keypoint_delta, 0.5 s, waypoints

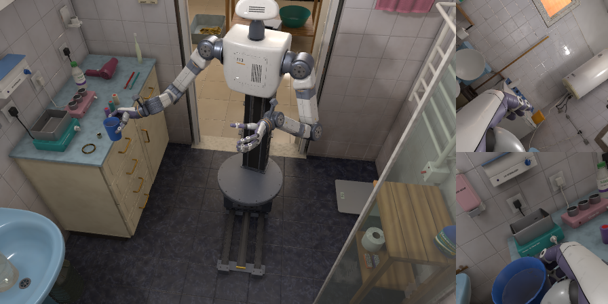R -538 1030 1115, -61 48 -63, -72 0 69, 56, tips 15 9 124, 21 80 125, 4 80 125, -13 79 122, -27 83 109. L 26 904 933, -97 -12 -20, -21 8 97, 96, tips 15 12 123, 21 -106 124, 4 -106 125, -13 -107 122, -28 -104 102. Base. Camera 2054, -1 73 68, 100 1 0

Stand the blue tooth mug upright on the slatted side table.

R499500501491499511512499490t501519498i500489499m500494499r500498500 L499500501500499500500499500 B497500667
